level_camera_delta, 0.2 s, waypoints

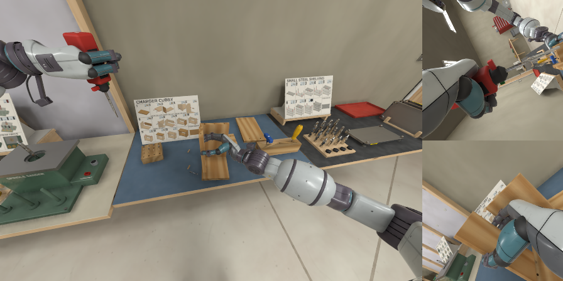R -31 460 492, -99 11 -4, -4 -1 100, 74, tips 21 10 153, 29 105 155, 5 105 154. L -260 91 453, 56 4 83, -83 11 55, 0, tips 13 -55 141, 27 -38 131, 8 -43 97. Base. Head -11 41. Camera 1442, 0 66 75, 100 0 0

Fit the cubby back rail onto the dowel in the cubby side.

R500506506500506503485t502522498i500483499m500494499 L501499500499500501500t505479491i499504497m501504496 B500500500
